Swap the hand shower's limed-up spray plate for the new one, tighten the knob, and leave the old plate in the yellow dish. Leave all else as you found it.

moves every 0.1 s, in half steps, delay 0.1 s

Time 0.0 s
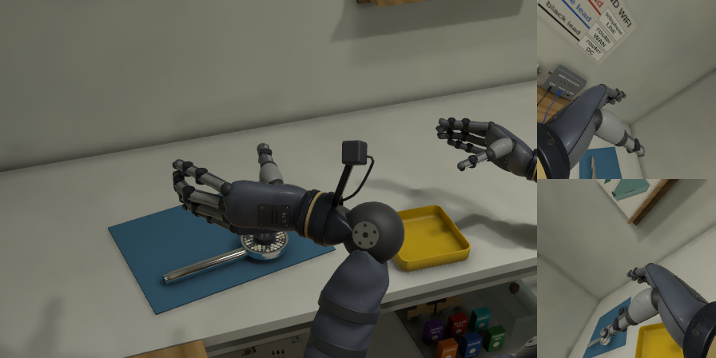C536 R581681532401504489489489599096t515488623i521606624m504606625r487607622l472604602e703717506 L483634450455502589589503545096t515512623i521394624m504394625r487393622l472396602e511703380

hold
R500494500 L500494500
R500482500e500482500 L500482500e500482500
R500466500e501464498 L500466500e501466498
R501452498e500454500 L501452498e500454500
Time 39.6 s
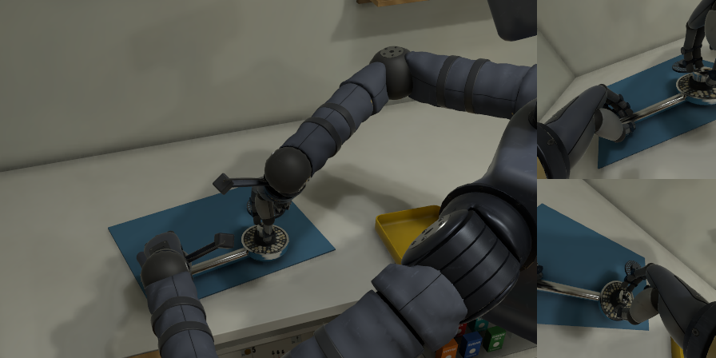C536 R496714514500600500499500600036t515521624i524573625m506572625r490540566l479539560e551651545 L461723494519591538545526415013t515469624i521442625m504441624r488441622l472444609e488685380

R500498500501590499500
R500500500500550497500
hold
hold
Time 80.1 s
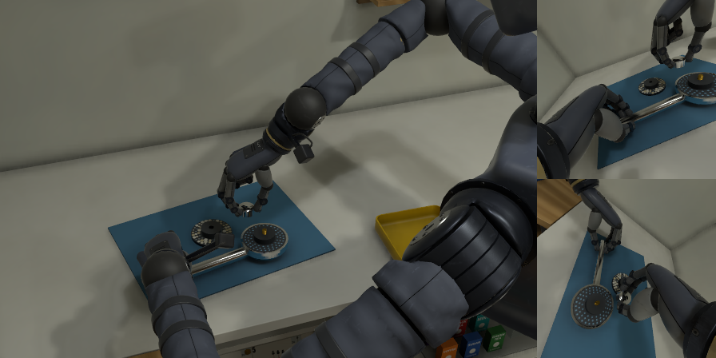C536 R491710520499600500401499487021t515528624i524564625m506566625r490542556l478541551e575632569 L461723494519591538545526415012t515469624i520442625m504440624r487441621l472444609e488684380

R529502469
R515502484t501516495i499493498m500491497
R503502495t501513497i499495499m500493498
hold
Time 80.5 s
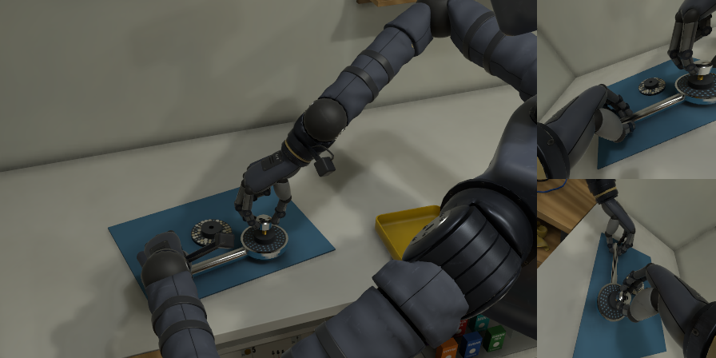C536 R496711514499600500401499487022t515528624i524564625m506566625r490543556l478542551e576633569 L461723494519591538545526415012t515469624i520442625m504440624r487441621l472444609e488684380

hold
R500504500t501513496
R500508500
R500510500
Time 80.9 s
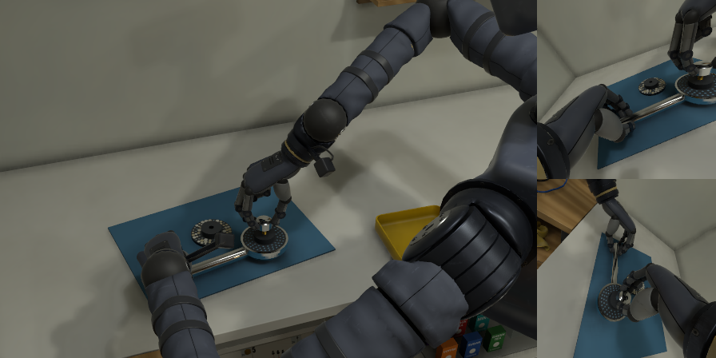C536 R496711514500600500401500487022t515528624i523565625m506566625r490543556l478542551e576633569 L461723494519591538545526415012t515469624i520442625m504440624r487441621l472444609e488684380

R499508501
R499506501
R500506500
R500506500
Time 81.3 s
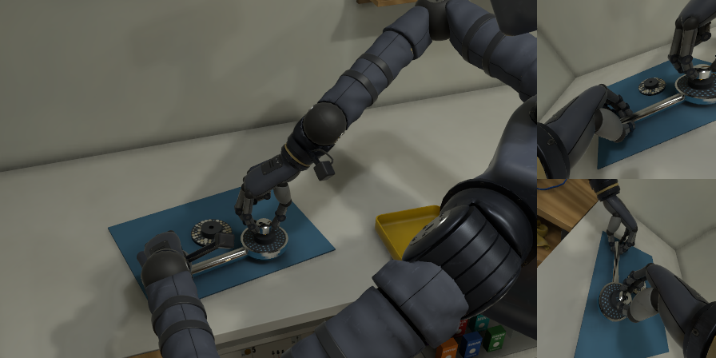C536 R496713514500600500401500487022t515528624i523565625m506566625r490543556l478542551e575635569 L461723494519591538545526415012t515469624i520442625m504440624r487441621l472444609e488684380

R499508501
R499504501
Rt500514496i499493498
Rt501516496m500491497
Rt500513497i499494498m500493498
hold
R499504501 Lm501512494
hold
R499506501t500514496m500493497
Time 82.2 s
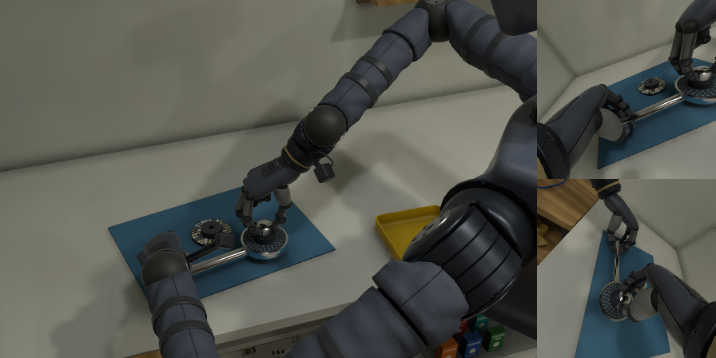C536 R496714514500600500401500487022t515528624i523564625m506566625r490543556l478542551e575636569 L461723494519591538545526415012t515469624i520442625m504440624r487441621l472444609e488684380

R500506500500502500500t500517495i499493498m500492497e499494499
R499504501500510500500t501519494i499492498m500491497e493500495
R499502501499524499500t501519494
R499504501499556499500
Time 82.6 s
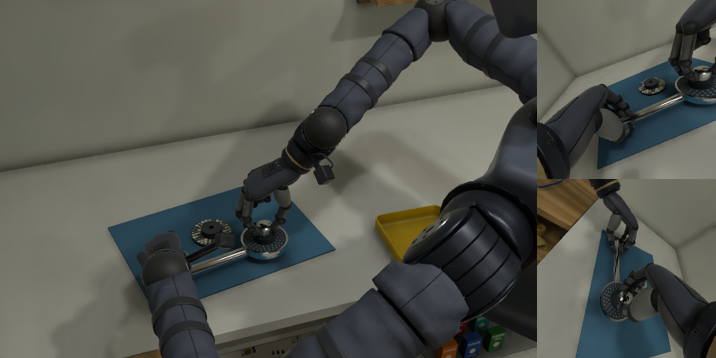C536 R496714514500600500400500492021t515528624i523563625m506565625r490543556l478542551e574636569 L461723494519591538546526415012t515469624i520442625m504440624r487441621l472444609e488684380

R500504500501586499500t501517495i499494498e458530473
R499502499501602499500t501519494i499493498e440524457
R497502500500604500500m499490496
R500502500500604500500e434530438
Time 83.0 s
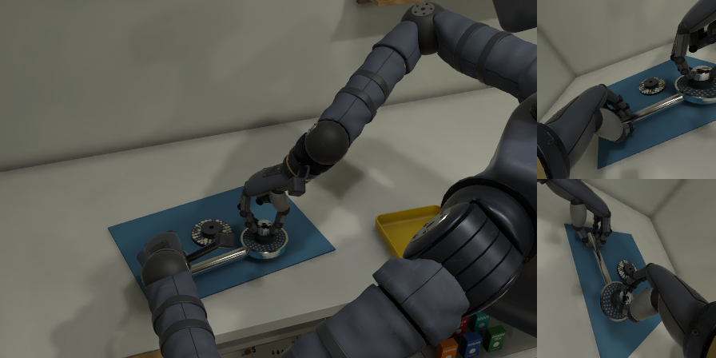C536 R496714514500600500414500551021t514529624i524563625m506565625r490543556l478542551e564642561 L461723494519591538546526415012t515469624i520442625m504440624r487441621l472444609e488684380

R500502500501604499500t502519494
R500502500501604499500e443530433
R500502500499604499500
R500500500499604499500e458524438
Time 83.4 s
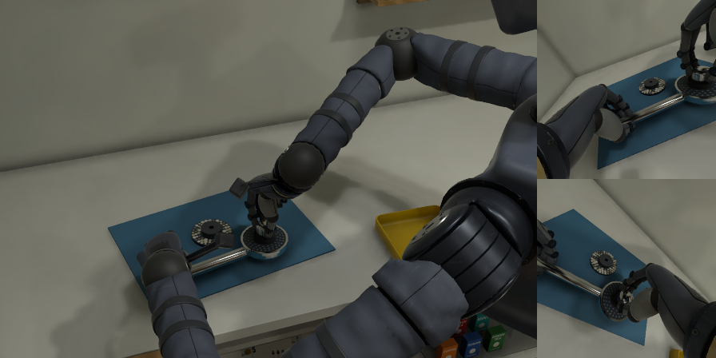C536 R496714514499600500465500594021t515529624i524563625m506565625r490543556l478542551e555647551 L461723494519591538546526415012t515469624i520442625m505440624r487441621l472444609e488684380

R500500500500596497500
R500500500501560499500 Lm500511495
hold
Rt500516495i499494498m500492498
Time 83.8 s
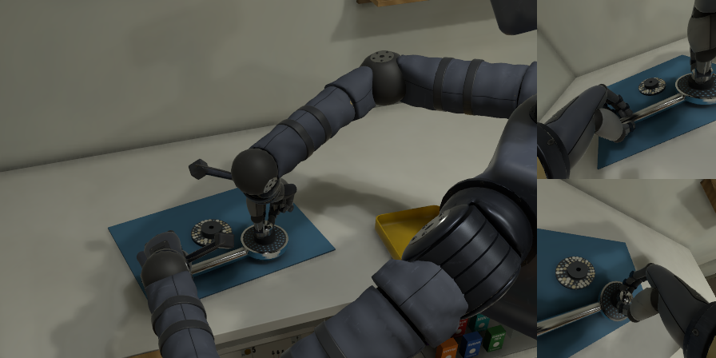C536 R496714514500600500528500596021t515529624i524563625m506565625r490543556l478542551e548652540 L461723494519591538545526415012t515469624i520442625m504440624r487441621l472444609e488684380

R500500500t501518495i499493498
Rt500515496i499494498m500493498
Rt500505499i500498500m500497499
R500500500499496501500t500499500i500501500m500501500
R500500500499488501500t500498500i500502500m500502500
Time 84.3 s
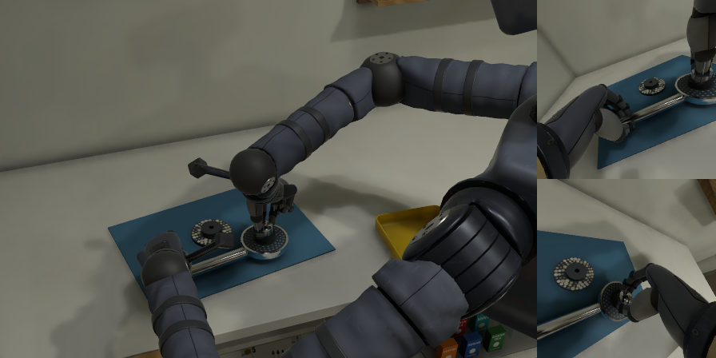C536 R496714514500600500528500596023t516527624i524564625m506566625r490543556l478542551e548652540 L461723494519591538545526415012t514469624i520442625m504440624r487440621l472444609e488684380

R499500499500474500500t500497500i500503500m500503500
R499500499500442500500t500496500i500504500m500504500e515476529
R500500500500410500500t500496500i500506500m500504500r500500503l500498504
R501500501500394500500r500499504l500499503e539454562
